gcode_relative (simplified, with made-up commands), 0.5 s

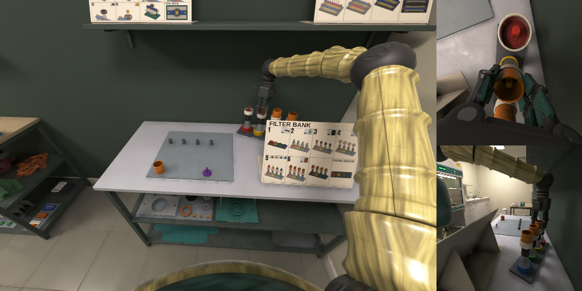R 927 -473 187, 0 0 -100, 62 -78 0, 45. Base. Head -13 40. Camera 133 -20 644, 75 -17 -64, -22 -98 0

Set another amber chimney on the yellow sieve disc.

G91 G1 X-0.7 Y-0.5 Z1.2 A0.0 B0.0 C0.0 S63.6
